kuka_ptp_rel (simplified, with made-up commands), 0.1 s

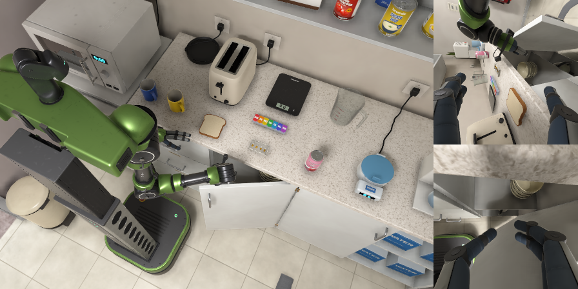R joints 54 -15 110 32 -109 29, 334 -424 908, 39 -18 -90, 7 -97 22, 30, tips 0 -24 146, 12 23 146, -12 23 147. L joints -57 -8 126 4 -92 -14, 306 -199 1094, 30 -86 -42, -9 41 -91, 126, tips 0 75 145, 12 -74 147, -12 -74 147. Torso joints 761. Camera -250 -678 2430, 41 22 -88, 45 -89 -1

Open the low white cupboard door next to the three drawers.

R: PTP_REL {A1 1.16, A2 -0.42, A3 0.55, A4 -1.17, A5 -0.49, A6 0.61}
R: GRIP(30.2)
